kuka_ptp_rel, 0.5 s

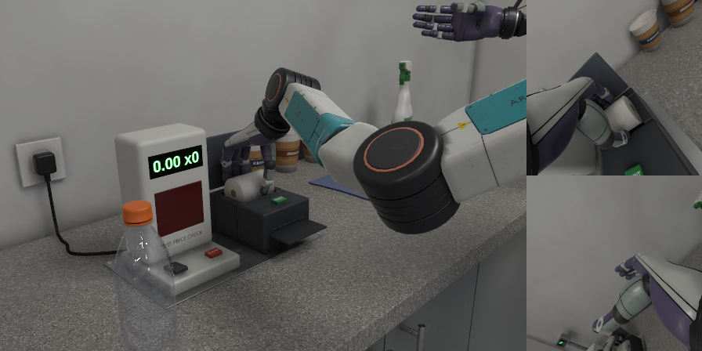R joints 25 40 -5 127 -132 41 -73, 535 -159 1323, 39 91 14, 92 -38 -7, 93, tips 15 -10 122, 21 103 119, 4 105 123, -13 105 119, -28 101 98. L joints 52 37 -44 81 36 -67 29, 672 256 1010, 7 3 -100, -100 0 -7, 52, tips 15 -13 123, 21 -79 123, 4 -80 123, -12 -80 119, -28 -74 108. Torso joints 508. Camera -5 857 1317, 69 -65 -31, -69 -73 -2

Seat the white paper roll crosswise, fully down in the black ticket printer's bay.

R: PTP_REL {A1 0.03, A2 -0.03, A3 -0.02, A4 0.02, A5 -0.05, A6 0.04, A7 0.02}
L: GRIP(53.4)
L: SET_thumb({thumb_x 1.1, thumb_y 21.1, thumb_z 4.0})
L: SET_index({index_x 1.1, index_y -13.8, index_z 1.1})
L: SET_middle({middle_x 0.3, middle_y -9.8, middle_z 1.5})
L: SET_ring({ring_x 0.4, ring_y -3.3, ring_z -0.3})
L: SET_little({little_x 0.0, little_y -1.2, little_z -0.4})
